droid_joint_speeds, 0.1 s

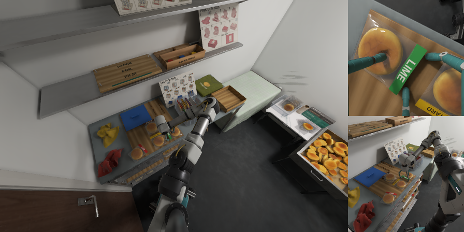R joints 57 105 -87 143 69 -77 -6, 236 -489 29, -12 -15 -98, 65 73 -20, 89, tips 0 -51 200, 44 25 200, -44 25 200. Torso joints 390. Base. Head -68 56. Camera 16 -75 1053, 21 -51 -83, -93 -37 0

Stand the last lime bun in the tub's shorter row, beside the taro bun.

[-0.02, -0.16, 0.08, -0.06, 0.03, -0.33, 0.12, 0.49, 0.000, 0.040, -0.004, -0.019, -0.017, 0.000, 0.023, -0.016, 0.001, 0.000, 0.000, 0.000, 0.00, 0.00, 0.00]
